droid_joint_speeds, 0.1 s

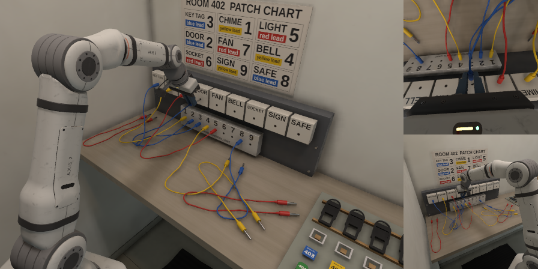R joints 7 18 90 -10 43 20, 686 -108 175, 47 -18 -86, 37 93 0, 13. Torso joints 361. Camera -184 -403 608, 81 23 -53, 29 -96 2

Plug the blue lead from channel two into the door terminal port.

[0.01, 0.04, -0.06, 0.01, 0.02, -0.02, 1.00, 0.000]
